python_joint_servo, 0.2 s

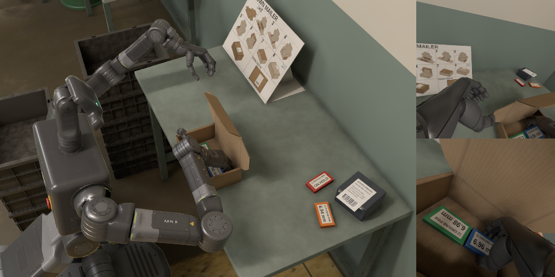R joints 83 27 -82 115 39 -93 84, 494 -41 18, 2 1 -100, 100 -2 2, 43, tips 14 16 125, 21 74 126, 4 75 126, -13 75 122, -27 71 110. L joints 71 47 -24 97 82 -80 49, 568 212 248, -1 -71 -71, -100 2 -1, 39, tips 15 -20 124, 21 -74 125, 4 -74 125, -13 -75 122, -27 -77 109. Torso joints 189. Base. Camera 72 -1005 1415, 25 60 -76, 91 -41 -3
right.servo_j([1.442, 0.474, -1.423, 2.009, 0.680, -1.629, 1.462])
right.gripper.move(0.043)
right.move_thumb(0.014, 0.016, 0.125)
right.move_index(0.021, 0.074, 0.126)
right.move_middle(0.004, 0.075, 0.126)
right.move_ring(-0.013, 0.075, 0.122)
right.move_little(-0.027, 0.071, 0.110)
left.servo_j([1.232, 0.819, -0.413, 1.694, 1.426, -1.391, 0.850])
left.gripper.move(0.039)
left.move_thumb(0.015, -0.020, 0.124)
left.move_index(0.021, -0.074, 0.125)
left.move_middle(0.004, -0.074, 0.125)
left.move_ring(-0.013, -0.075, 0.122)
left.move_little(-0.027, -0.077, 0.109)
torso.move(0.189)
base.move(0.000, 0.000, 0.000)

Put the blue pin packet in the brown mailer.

right.servo_j([1.458, 0.475, -1.407, 2.013, 0.704, -1.644, 1.452])
right.gripper.move(0.045)
right.move_thumb(0.014, 0.016, 0.124)
right.move_index(0.021, 0.075, 0.126)
right.move_middle(0.004, 0.075, 0.125)
right.move_ring(-0.013, 0.076, 0.122)
right.move_little(-0.027, 0.074, 0.109)
left.move_thumb(0.015, -0.020, 0.125)
left.move_middle(0.004, -0.074, 0.126)
left.move_little(-0.027, -0.076, 0.109)
